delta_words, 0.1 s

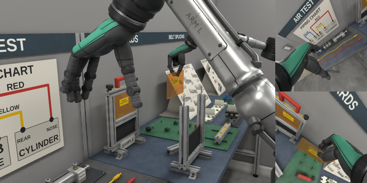R 166 175 1160, -4 100 2, -86 -4 51, 0, tips 15 38 124, 23 53 124, 5 52 125, -10 42 56, -22 42 51. L -54 105 439, 0 100 0, 85 0 -52, 96, tips 15 12 123, 21 -106 124, 4 -106 125, -13 -107 122, -28 -104 102. Base. Camera 465, 0 21 98, 100 2 0

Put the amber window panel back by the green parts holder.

R left 5 down 31 away 50 tipaway 0t501513496i499495498m500493497r500499501l500500500 L right 0 B500500500
